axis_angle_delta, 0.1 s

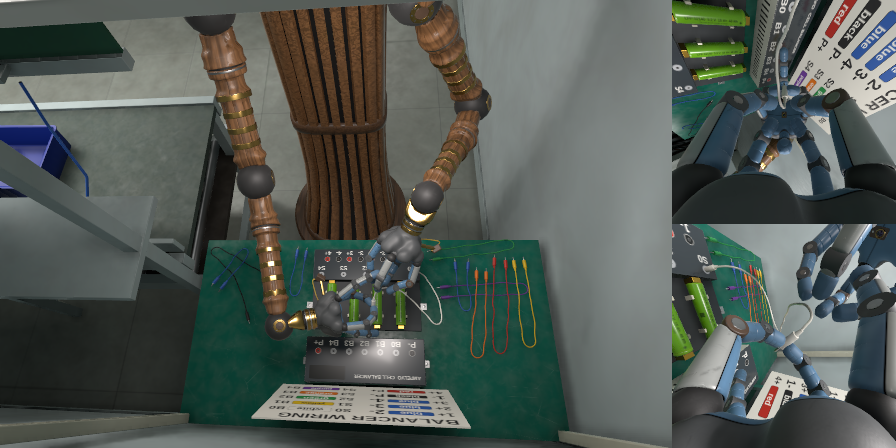R 672 153 255, -27 94 -21, 77 34 53, 4, tips 0 -11 162, 116 0 177, -1 13 162, -116 0 177. L 621 174 315, 63 -40 -66, 54 84 1, 34, tips 0 27 179, 26 0 179, 0 -26 179, -27 0 179. Base. Camera 927 174 1466, -39 -11 -92, -5 99 -10

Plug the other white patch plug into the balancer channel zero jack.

right position: 0.0 0.0 0.0; gripper: 0.0; thumb: 0.0 1.1 -0.8; index: 0.0 0.0 0.0; middle: 0.1 -1.9 -1.6; ring: 0.0 0.0 0.0
left position: 0.0 0.0 0.0; thumb: 0.0 0.0 0.0; index: 0.0 0.0 0.0; middle: 0.0 0.0 0.0; ring: 0.0 0.0 0.0
base: 0.0 0.0 0.0
